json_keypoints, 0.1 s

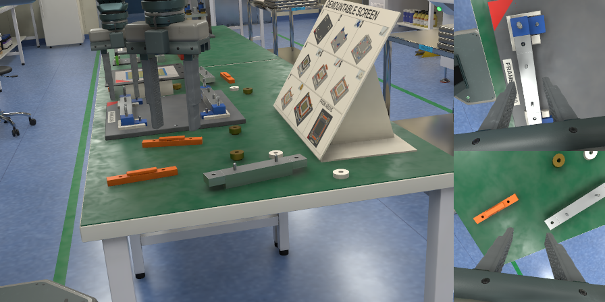R 516 -453 123, 0 1 -100, 84 -54 -1, 58. L 431 58 67, 0 0 -100, 100 0 0, 49. Base. Camera 449 -1376 385, 15 93 -33, 98 -19 -7
{"right": {"points": [516.5, -454.3, 242.7, 482.9, -432.2, 123.0, 549.0, -474.4, 122.3]}, "left": {"points": [431.1, 57.8, 187.0, 466.1, 57.9, 67.1, 396.8, 58.2, 66.9]}, "base": [0.0, 0.0, 0.000]}

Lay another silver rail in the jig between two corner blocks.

{"right": {"points": [588.9, -458.6, 229.0, 568.8, -424.9, 109.0, 609.2, -492.1, 109.0]}, "left": {"points": [438.8, 109.8, 224.0, 473.5, 110.0, 104.0, 404.2, 110.2, 104.0]}}
